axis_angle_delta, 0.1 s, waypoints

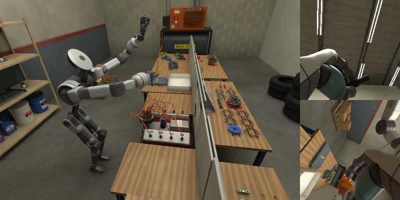R 789 387 431, 57 79 -22, -81 58 -5, 39, tips 21 28 153, 34 88 155, 9 88 155. L 730 345 1006, 68 -69 26, 18 -18 -97, 12, tips 22 -42 152, 34 -76 154, 9 -73 154. Base. Camera 1005 -1361 1148, -15 84 -52, 99 15 -4

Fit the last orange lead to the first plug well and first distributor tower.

right position: 0.1 0.2 0.3; rotation: -0.66 0.75 0.00 2.9; gripper: 2.9; thumb: 0.0 0.5 0.0; index: 0.0 -0.4 0.0; middle: 0.0 -0.5 0.0
left position: -0.1 0.0 0.0; rotation: 0.52 -0.85 -0.06 0.1; gripper: 0.0; thumb: 0.3 -3.2 -1.3; index: -0.3 1.7 -0.6; middle: -0.1 1.4 -0.6
base: 0.0 0.0 0.0
